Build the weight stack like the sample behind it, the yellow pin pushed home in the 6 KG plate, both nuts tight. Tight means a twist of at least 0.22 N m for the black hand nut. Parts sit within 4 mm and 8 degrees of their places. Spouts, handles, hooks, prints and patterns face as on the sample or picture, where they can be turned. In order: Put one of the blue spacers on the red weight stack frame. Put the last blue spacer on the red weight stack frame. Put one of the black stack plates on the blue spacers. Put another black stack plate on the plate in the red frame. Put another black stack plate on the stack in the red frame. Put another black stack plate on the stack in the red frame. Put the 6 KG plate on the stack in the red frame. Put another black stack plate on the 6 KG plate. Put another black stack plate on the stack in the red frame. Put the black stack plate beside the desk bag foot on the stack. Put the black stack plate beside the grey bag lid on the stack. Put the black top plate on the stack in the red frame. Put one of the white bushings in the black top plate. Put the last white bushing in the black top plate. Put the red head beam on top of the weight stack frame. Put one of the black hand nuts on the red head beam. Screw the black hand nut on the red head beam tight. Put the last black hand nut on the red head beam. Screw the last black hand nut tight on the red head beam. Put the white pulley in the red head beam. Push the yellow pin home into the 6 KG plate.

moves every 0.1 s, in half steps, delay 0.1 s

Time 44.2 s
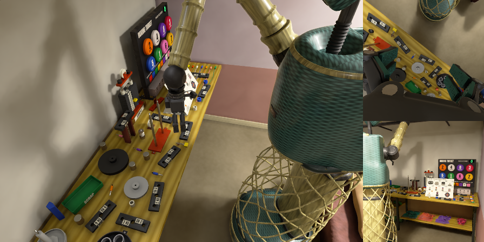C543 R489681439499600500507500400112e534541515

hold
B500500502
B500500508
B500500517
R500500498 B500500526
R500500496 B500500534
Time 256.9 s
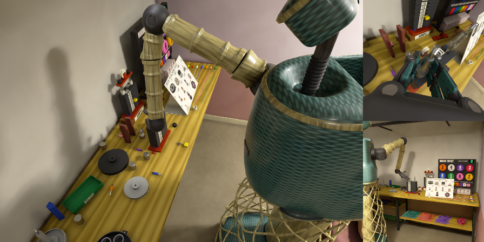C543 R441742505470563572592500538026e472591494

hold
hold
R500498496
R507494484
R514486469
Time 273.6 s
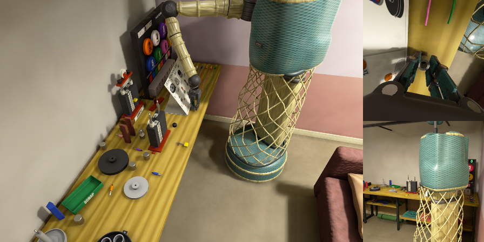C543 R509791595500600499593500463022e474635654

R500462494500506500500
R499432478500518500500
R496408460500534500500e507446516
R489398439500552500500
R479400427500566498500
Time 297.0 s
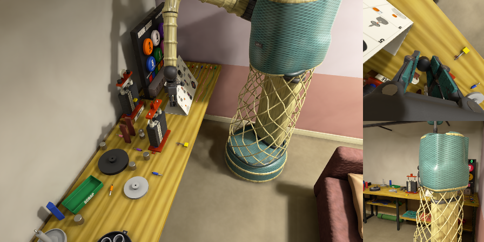C543 R473745556499600499515499401028e489590620

R476388453500452498500
R463396444500452500500e498488536
R451404438500448500500e493504524
R437422437500446500500e488522509
R431444443500448500500e484532497
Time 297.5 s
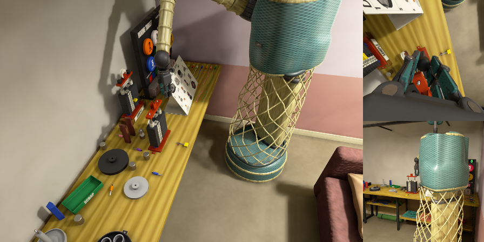C543 R464717543500600499558500418028e489584632

R438476453500458500500e485538487
R453506468500468500500e485540483
R475524481498482502500
R488526491498492502500
R498518498
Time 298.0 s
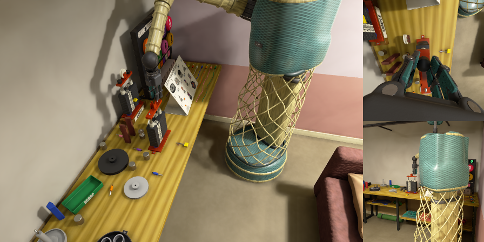C543 R451715533500600499579500439028e486593630

R500506500
hold
hold
R502506500500524500500
R500512500502552500500e507494480
R500514498502580500500e511488471
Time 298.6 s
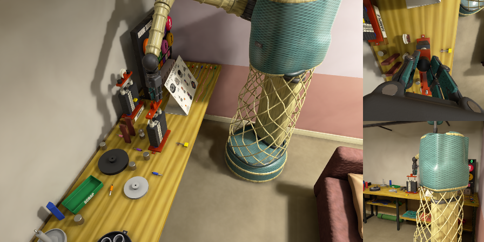C543 R451717533500600499575500434028e486594628

R502514498500600500500e518478465
R502512500500610500500e524470459
R502508502500614500500e528468455
R500504500500616500500e530468453
R500504500500616500500
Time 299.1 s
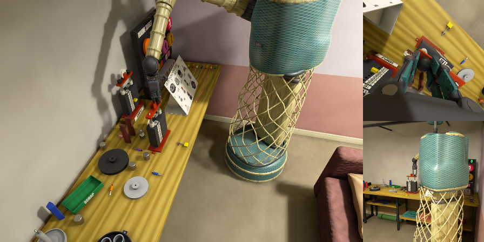C543 R451720533500600499494499400028e491588618

R500504500500616500500e535468448
R500504500500616500500
R500504500500618500500e539476444
R500504500502618500500
R500504500502616500500e543482442
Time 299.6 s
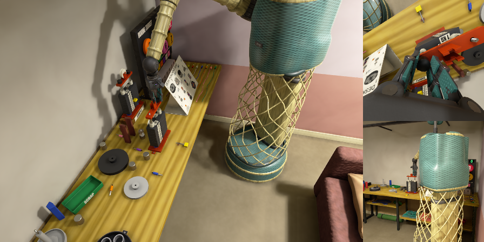C543 R451720533500600499409499459028e500580605

R500504500502614500500
R500504500502594500500e549488430
R500504500502570500500e556492425
R500504500500538500500e539498446
R500502500500514500500
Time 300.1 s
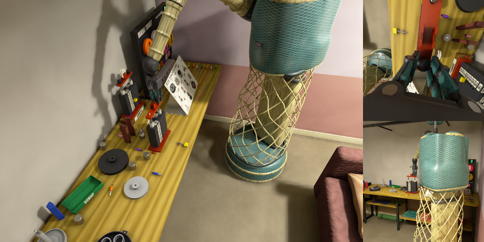C543 R451720533499600499412500548028e513575588

hold
hold
R500502500500498500512
R500502500500494500500e506502490
R500500500500476500500e504502492
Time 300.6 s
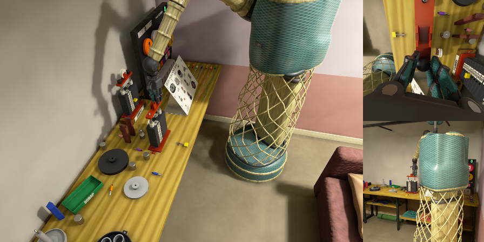C543 R451720533499600499416500554032e515575584

R502498500500450500500
R502498500500420500500
R500500500500396500500
R498500500500386500500e453510558
R500500500500386500500
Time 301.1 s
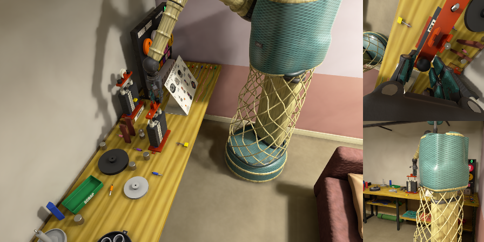C543 R451720533499600499400499500040e511576590

R502500500500386500500e453518562
R502500500500386500500
R500500500500386500500
R500500500500386500500e459526556
R500500500500386500500
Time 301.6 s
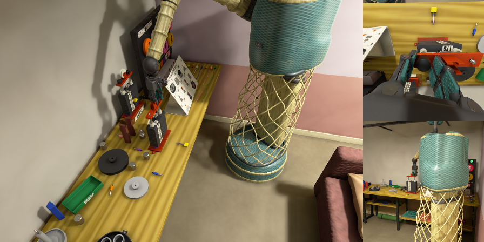C543 R451720533499600499452499412040e500580605

R500500500500384500500e461534554
R502500500500384500500
R502500500500386500500e466538548
R500498498500386500500
R500500500500386500500
